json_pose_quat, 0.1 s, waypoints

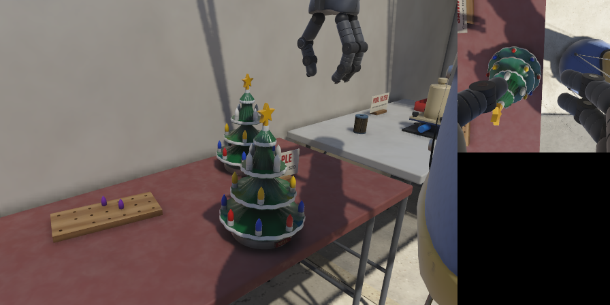R 441 -419 1154, 0 0 -100, -95 32 0, 60, tips 0 -42 176, 15 41 178, -15 41 178. Base. Camera 157 336 1268, 55 -75 -37, -81 -59 0
{"arm": {"position": [0.441, -0.419, 1.154], "rotation": [0.000, 0.583, -0.812, 0.000], "gripper": 0.060, "thumb": [0.000, -0.042, 0.176], "index": [0.015, 0.041, 0.178], "middle": [-0.015, 0.041, 0.178]}, "base": [0.000, 0.000, 0.000]}

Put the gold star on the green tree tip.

{"arm": {"position": [0.433, -0.427, 1.146], "rotation": [0.006, 0.583, -0.813, 0.000]}}
